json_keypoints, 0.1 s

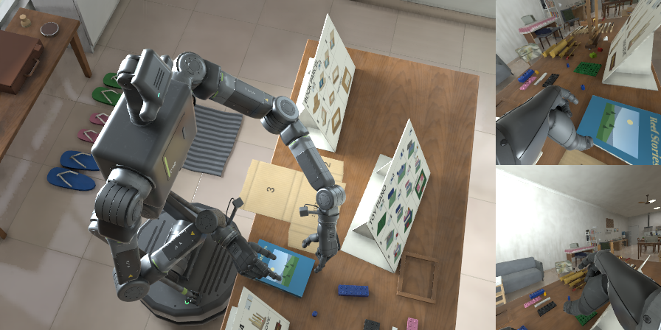R 421 -178 294, 86 6 -51, 37 -76 54, 51, tips 15 2 124, 16 92 126, 6 44 75, -10 40 66, -21 39 60. L 511 -45 95, -32 -28 -91, -66 75 0, 51, tips 15 -2 124, 16 -92 126, 6 -44 75, -10 -40 66, -21 -39 60. Base. Camera 507 -654 1754, -16 46 -88, 94 33 0
{"right": {"points": [318.4, -185.9, 355.4, 408.2, -151.7, 275.4, 434.5, -205.2, 313.1], "thumb": [15.3, 2.2, 124.3], "index": [15.5, 91.5, 125.5], "middle": [5.9, 43.9, 74.7], "ring": [-10.1, 40.1, 66.3], "little": [-21.4, 39.3, 59.8]}, "left": {"points": [549.3, -10.8, 203.9, 487.7, -18.0, 95.2, 534.6, -71.1, 95.2], "thumb": [15.3, -2.1, 124.3], "index": [15.5, -92.1, 125.6], "middle": [5.9, -44.0, 74.8], "ring": [-10.1, -40.2, 66.3], "little": [-21.4, -39.3, 59.8]}, "base": [0.0, 0.0, 0.000]}

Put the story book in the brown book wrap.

{"right": {"points": [315.5, -170.9, 322.3, 393.9, -142.9, 232.1, 418.1, -181.9, 255.8], "thumb": [15.3, 20.2, 124.3], "index": [15.5, 73.5, 125.5], "middle": [5.9, 43.9, 71.7], "ring": [-10.1, 40.1, 64.4], "little": [-21.4, 39.3, 57.8]}, "left": {"points": [549.8, -10.1, 195.9, 494.5, -24.4, 87.2, 528.7, -63.2, 87.2], "thumb": [15.3, -20.1, 124.3], "index": [15.5, -73.0, 125.6], "middle": [6.0, -44.0, 71.8], "ring": [-10.1, -40.2, 64.3], "little": [-21.4, -39.3, 57.8]}}
